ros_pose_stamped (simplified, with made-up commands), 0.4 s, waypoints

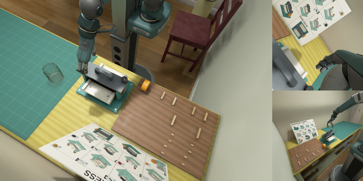R -11 -506 232, -17 18 -97, 12 -97 -21, 76, tips 15 2 125, 21 93 126, 4 93 125. Base. Camera 323 -801 790, -14 44 -89, 88 46 9
pose: {position: {x: -0.0110, y: -0.5063, z: 0.2316}, orientation: {x: -0.989, y: -0.070, z: 0.081, w: 0.098}}
gripper: {position: 0.0757}
thumb: {thumb_x: 0.0152, thumb_y: 0.0022, thumb_z: 0.1251}
index: {index_x: 0.0210, index_y: 0.0927, index_z: 0.1260}
middle: {middle_x: 0.0044, middle_y: 0.0932, middle_z: 0.1254}
base: {forward: 0.0000, left: 0.0000, turn_left: 0.000}

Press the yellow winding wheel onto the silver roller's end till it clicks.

pose: {position: {x: 0.0351, y: -0.4966, z: 0.2314}, orientation: {x: -0.936, y: -0.270, z: 0.139, w: 0.177}}
gripper: {position: 0.0792}
thumb: {thumb_x: 0.0154, thumb_y: -0.0001, thumb_z: 0.1249}
index: {index_x: 0.0211, index_y: 0.0938, index_z: 0.1258}
middle: {middle_x: 0.0044, middle_y: 0.0937, middle_z: 0.1254}
